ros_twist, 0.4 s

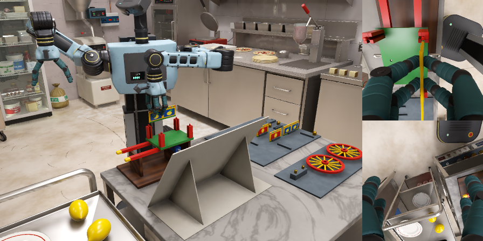R 263 -395 364, 0 0 -100, 0 100 0, 112, tips 19 -66 131, 19 66 131, -19 66 131, -19 -66 131. L 380 -10 221, 0 1 -100, -95 -31 -1, 0, tips 18 6 130, 19 -8 130, -19 -7 131, -19 7 130. Base. Camera 1523 -227 645, -90 25 -37, 28 96 -2

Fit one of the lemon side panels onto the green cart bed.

right_twist: {linear: {x: 0.000, y: 0.000, z: 0.000}, angular: {x: 0.00, y: 0.00, z: 0.00}}
right_gripper: {position: 0.112}
right_thumb: {thumb_x: 0.000, thumb_y: 0.000, thumb_z: 0.000}
right_index: {index_x: 0.000, index_y: 0.000, index_z: 0.000}
right_middle: {middle_x: 0.000, middle_y: 0.000, middle_z: 0.000}
right_ring: {ring_x: 0.000, ring_y: 0.000, ring_z: 0.000}
left_twist: {linear: {x: -0.005, y: -0.001, z: -0.020}, angular: {x: 0.00, y: -0.06, z: 0.00}}
left_gripper: {position: 0.000}
left_thumb: {thumb_x: 0.000, thumb_y: 0.000, thumb_z: 0.000}
left_index: {index_x: 0.000, index_y: 0.000, index_z: 0.000}
left_middle: {middle_x: 0.000, middle_y: 0.000, middle_z: 0.000}
left_ring: {ring_x: 0.000, ring_y: 0.000, ring_z: 0.000}
cmd_vel: {linear: {x: 0.000, y: 0.000}, angular: {z: 0.000}}
